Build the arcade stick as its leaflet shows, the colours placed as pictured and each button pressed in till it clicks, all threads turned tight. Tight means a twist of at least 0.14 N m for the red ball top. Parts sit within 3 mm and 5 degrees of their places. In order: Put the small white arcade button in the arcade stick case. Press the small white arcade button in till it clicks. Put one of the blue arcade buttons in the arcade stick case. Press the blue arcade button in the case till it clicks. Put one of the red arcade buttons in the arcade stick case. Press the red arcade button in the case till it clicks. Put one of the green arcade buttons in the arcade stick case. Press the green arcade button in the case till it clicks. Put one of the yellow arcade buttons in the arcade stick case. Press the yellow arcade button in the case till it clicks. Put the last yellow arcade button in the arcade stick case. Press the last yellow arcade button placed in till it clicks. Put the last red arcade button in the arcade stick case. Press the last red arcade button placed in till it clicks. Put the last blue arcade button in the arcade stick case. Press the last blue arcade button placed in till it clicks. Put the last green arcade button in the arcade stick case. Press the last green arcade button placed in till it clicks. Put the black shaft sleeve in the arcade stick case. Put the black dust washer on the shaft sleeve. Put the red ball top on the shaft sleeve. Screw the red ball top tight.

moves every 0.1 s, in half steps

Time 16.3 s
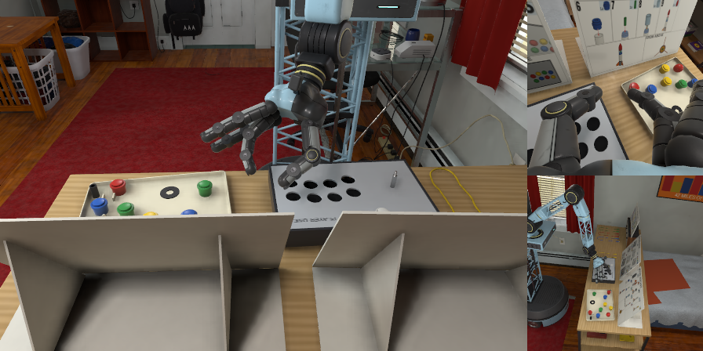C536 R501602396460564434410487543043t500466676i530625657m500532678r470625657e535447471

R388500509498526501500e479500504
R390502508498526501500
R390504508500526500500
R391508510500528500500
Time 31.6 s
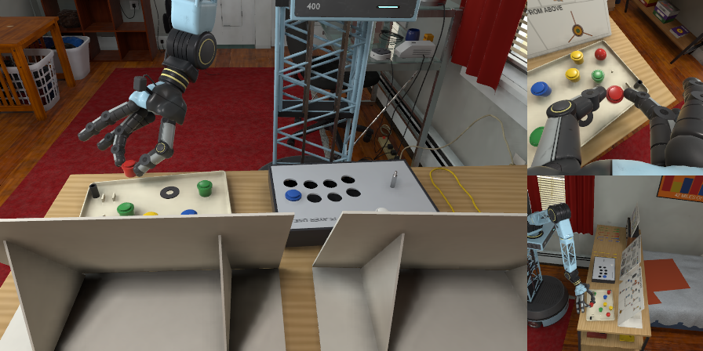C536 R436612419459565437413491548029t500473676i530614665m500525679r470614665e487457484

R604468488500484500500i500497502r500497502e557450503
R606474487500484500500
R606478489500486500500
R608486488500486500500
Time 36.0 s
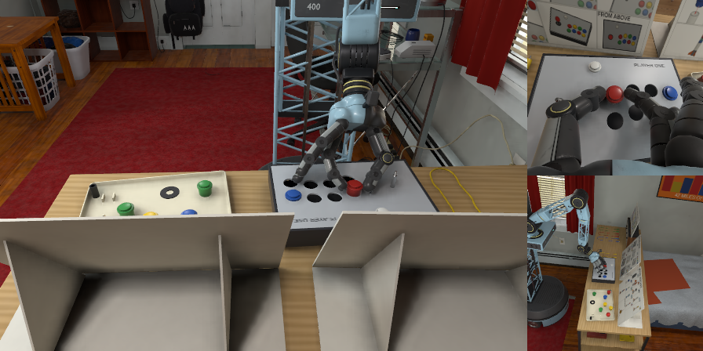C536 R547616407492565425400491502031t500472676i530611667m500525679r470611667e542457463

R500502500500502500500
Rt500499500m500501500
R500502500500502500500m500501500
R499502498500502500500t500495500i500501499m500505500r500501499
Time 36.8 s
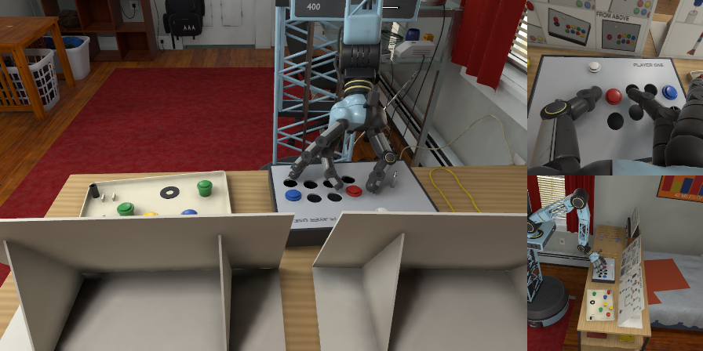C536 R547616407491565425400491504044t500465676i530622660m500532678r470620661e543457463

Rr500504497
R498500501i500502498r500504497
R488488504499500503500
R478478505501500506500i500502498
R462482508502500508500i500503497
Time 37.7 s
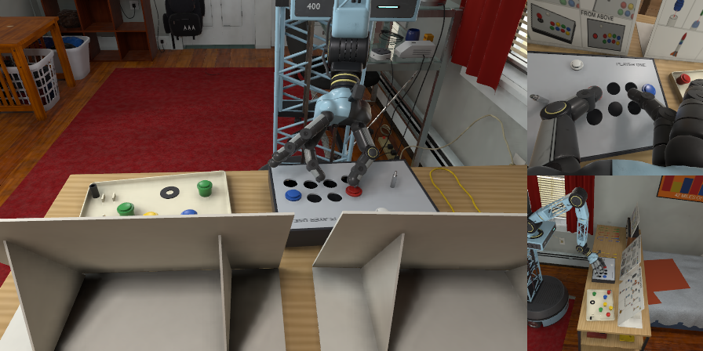C536 R538613409487565425401486505044t500466676i530622659m500532678r470625657e541454465

R498520501
R497520499501500502500
hold
R497518499
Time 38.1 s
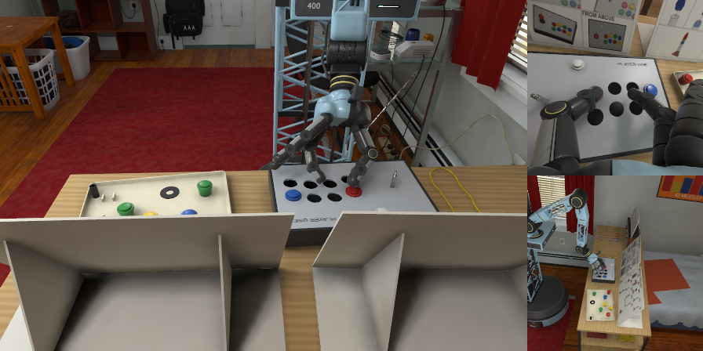C536 R538614409488564424401487504042t500467675i530622659m500532678r470625657e540455464

hold
R496514500t500498502
R496496500
R489476501t500497502
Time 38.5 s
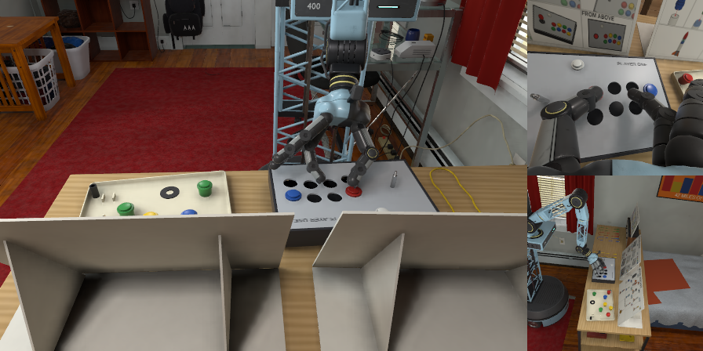C536 R538614409488565425401487505044t500466676i530622659m500532678r470625657e539454465

R466460504502506504500t500499501
R438454511502512499500t500501500
R414462516501518497500t500501499
R399468517501520497500
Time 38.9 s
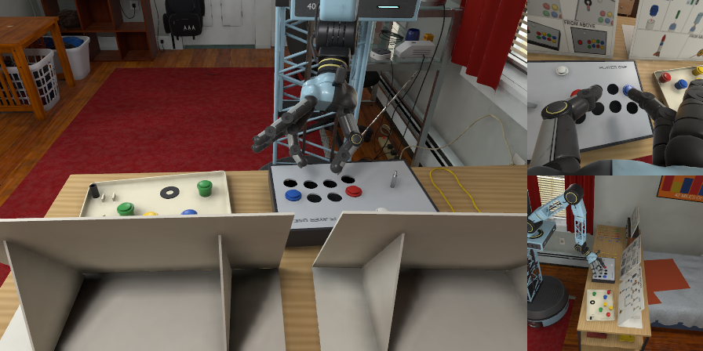C536 R526605411482565426402487512044t500465677i530622659m500532678r470625657e535446472

R394478517503520496500
R390488517503520496500
R390502517501520497500e458490523
R392512516501520497500e458500514
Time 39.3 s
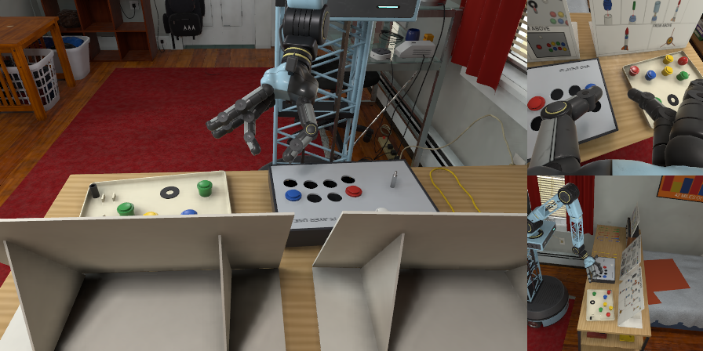C536 R503602414474567430404489526044t500466676i530622659m500532678r470625657e524442478

R394526517501520497500
R397540518503520496500
R405556516503520496500
R415564514501520497500
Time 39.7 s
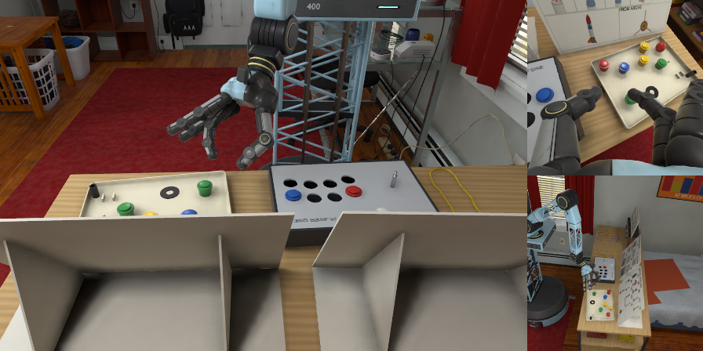C536 R482609418466569436408492539044t500466676i530622659m500532678r470625657e513448477

R432558512499516498500
R453546508500512500500
R476526505
hold
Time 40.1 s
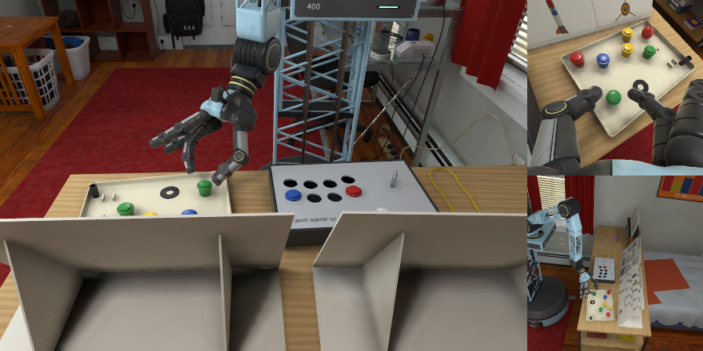C536 R471619419461569439412492547044t500466676i530622659m500532678r470625657e505457473

hold
hold
hold
hold
hold
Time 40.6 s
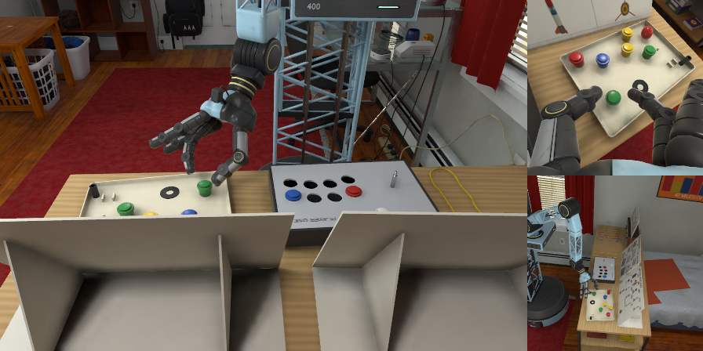C536 R471619419461569439412492547044t500466676i530622659m500532678r470625657e506457472

R498518501
R498532501
R500540500e498524483
R500534500
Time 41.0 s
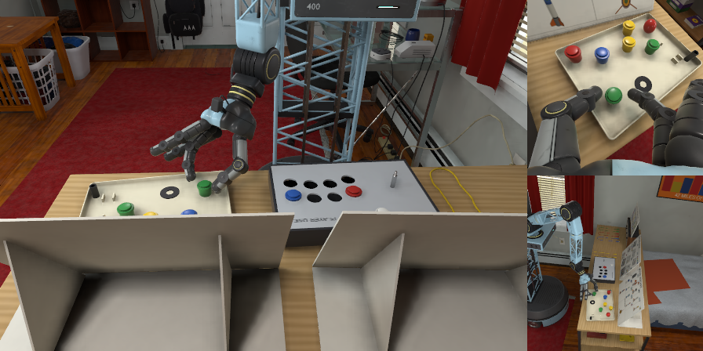C536 R471625420461569439412492547044t500466676i530622659m500532678r470625657e504462470

R500520500
R498508501
R500502500
hold
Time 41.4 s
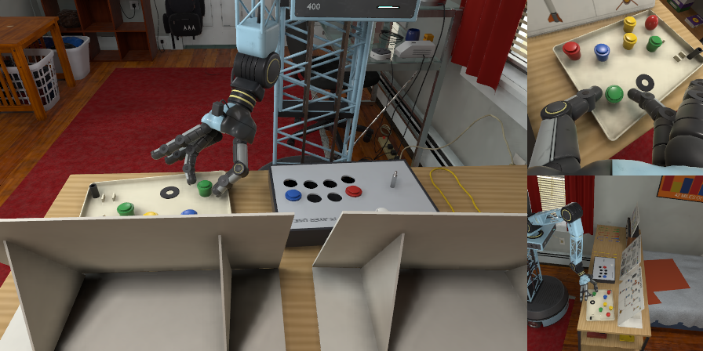C536 R471626420461569439412492547044t500466676i530622659m500532678r470625657e504464468

Rt500502500i500503497m500498500
R498502501502502499500t500505500m500495500
Rt500509500m500492500
R500502500500502500500t500511500i500503497m500490500
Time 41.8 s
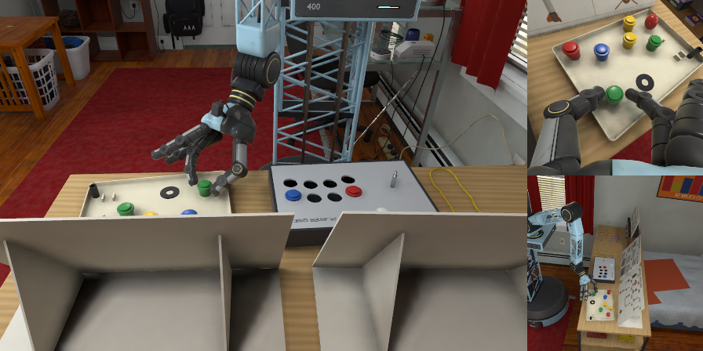C536 R471626420460569440413492548032t500471676i530621660m500527678r470625657e504464468

Rt500511500m500489500
R500502500500502500500t500501499i500502498m500496498r500498502
R500498500i500499500r500495504
R500484500i500498501r500494505
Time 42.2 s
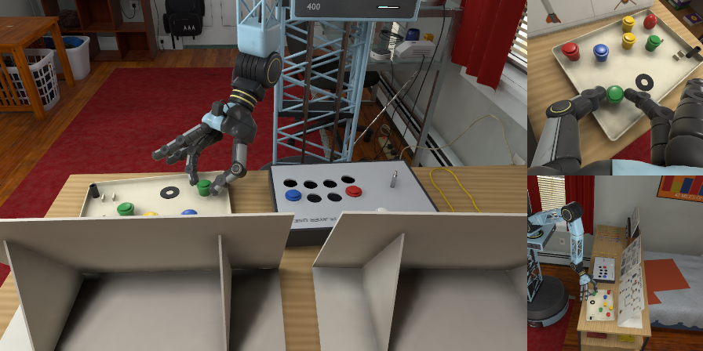C536 R471626420460569440413492549030t500472676i530618663m500525678r470621660e505464468

R502464499t500502499i500499501r500494505
R508450498500498500500t500504499i500501499r500493505
R520446495500494500500
R543444487500486500500i500501499r500495503
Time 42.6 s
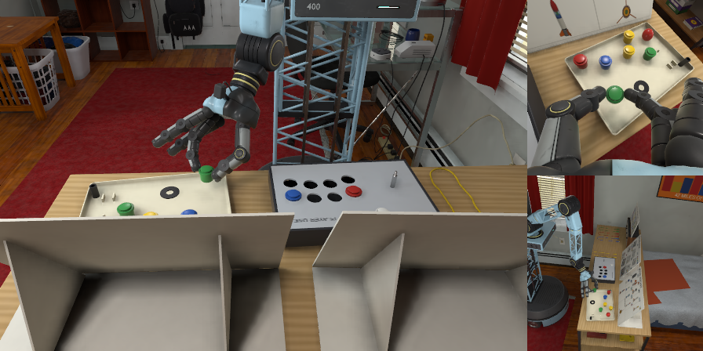C536 R474615419462569439412492547030t500472676i530617664m500525677r470614666e508455473

R564442481500478500500t500503499i500498502m500496499r500497502
R582450477500474500500i500496503
R589462473500472500500i500497502r500498501e538454526
R595478470500472500500i500500499e538470512
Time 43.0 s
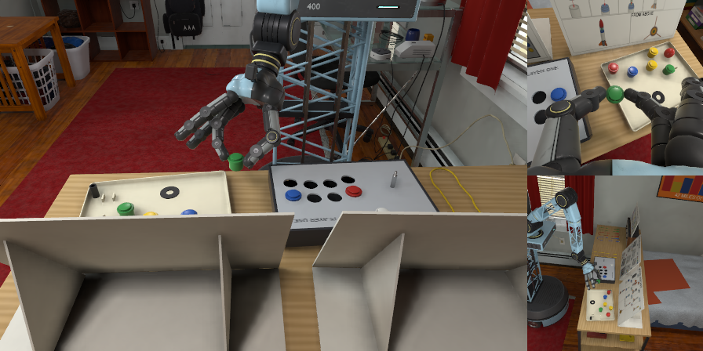C536 R491605414473569433405492529030t500473676i530613666m500525677r470611667e515445479

R598492469499474498500i500499500e534482505
R598504469499474498500i500497502e530494496
R597514469500474500500e526502489
R595524470500474500500e520512481
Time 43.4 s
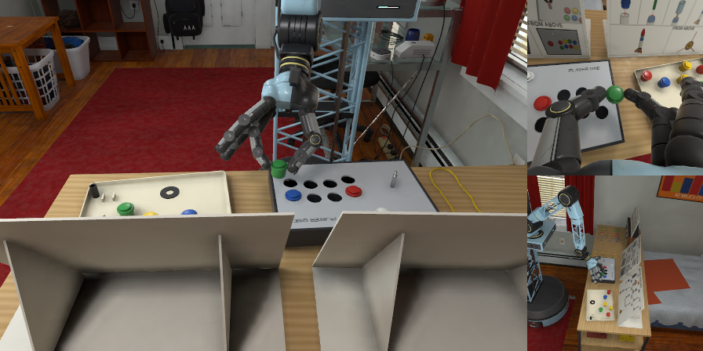C536 R512606407486569429401492511030t500473676i530611668m500525677r470610667e522444477

R591530472499474498500e515518477
R572530479499478498500
R551526486500484500500
R527516491
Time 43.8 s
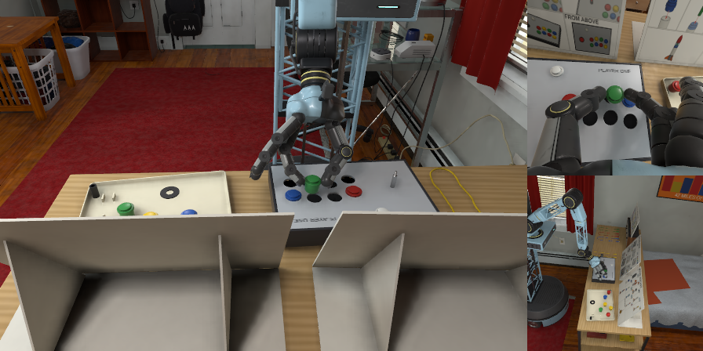C536 R526611403496569428400491497030t500473676i530610668m500525677r470610667e525450471

hold
hold
hold
hold
hold
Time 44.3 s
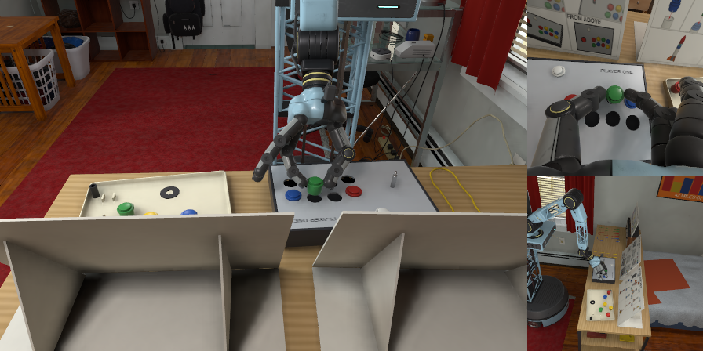C536 R527611403496569428400492497030t500473676i530610668m500525677r470610667e525450470

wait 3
R501506502
R503508501
R502512499
R501516497
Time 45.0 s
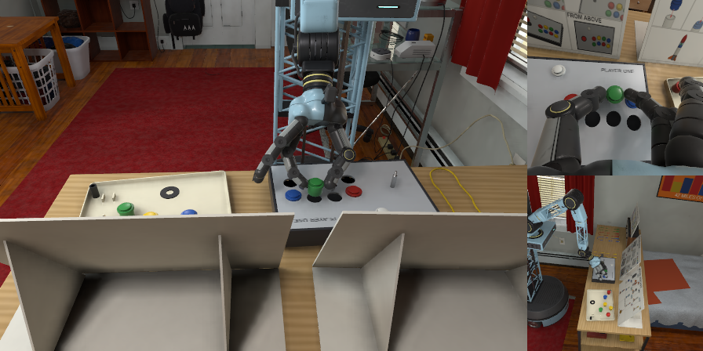C536 R527612403496569428400492497030t500473676i530610668m500525677r470610667e525451470

R499520498
R498522496
R499516498
hold
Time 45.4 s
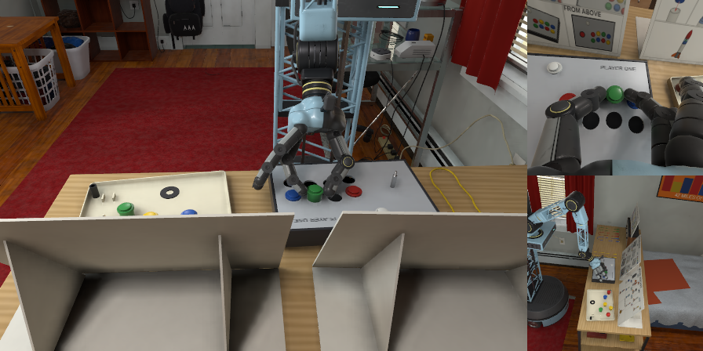C536 R527616402496569428400492497030t500473676i530610668m500525677r470610667e524455467

hold
hold
hold
hold
hold
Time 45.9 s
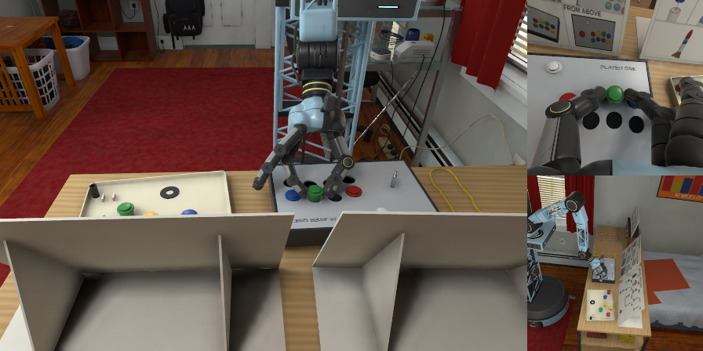C536 R527616402496569428400492497030t500473676i530610668m500525677r470610667e524455467

Rt500501500m500498500
Rt500499500m500499500
R500502500500502500500m500501500
Rt500499500
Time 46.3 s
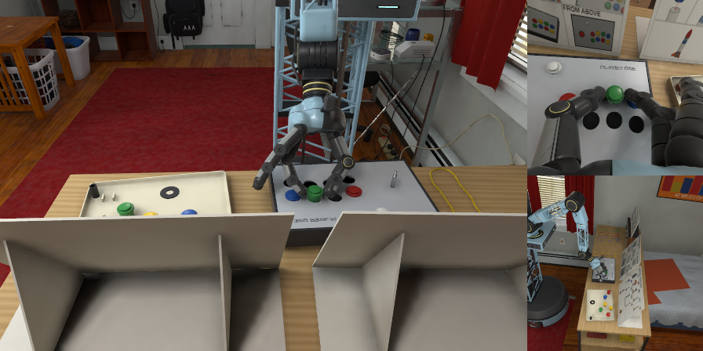C536 R527616402496569428400492498032t500471676i530610668m500526678r470610667e525455467

Rt500499500m500501500
R500502500500502500500t500498500m500501500
Rt500496500m500504500
Rt500496500i500505497r500505497
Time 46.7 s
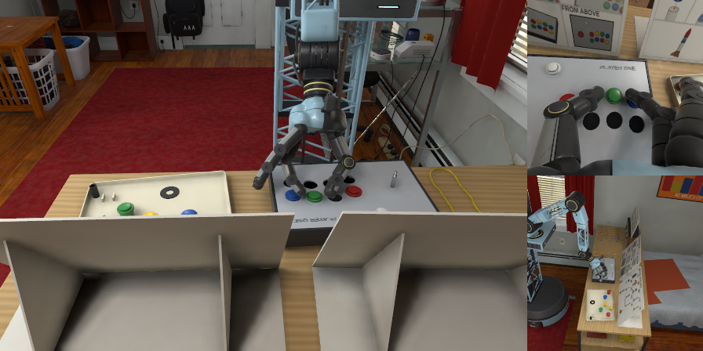C536 R527616402495569428400492499037t500469676i530611668m500529678r470610667e525455467

Rt500496500i500509493r500509494
Ri500510492m500502500r500510493
Ri500508493r500509493
hold
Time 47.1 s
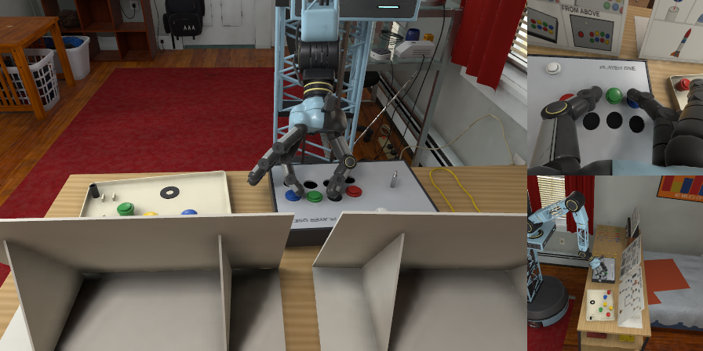C536 R527616402495569428400492499042t500466676i530622659m500531678r470622659e525455467

R498500501
R491488500499500503500
R479476502501500506500i500501499
R462480505500500509500i500501499r500501499
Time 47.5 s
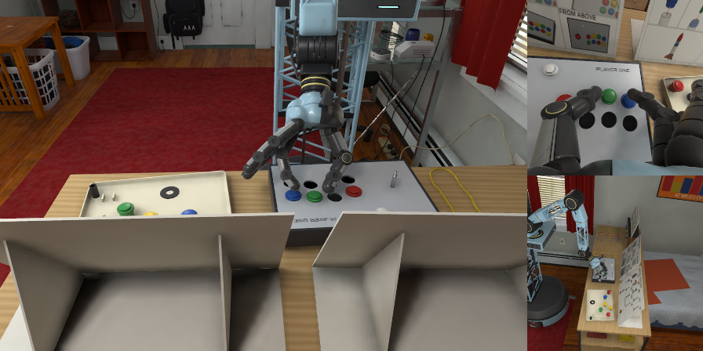C536 R524612402493569428401489499043t500466676i530623658m500531678r470623658e526452469

R453492508500500509500i500501499
R464508505i500501499
R483514502
R496520500
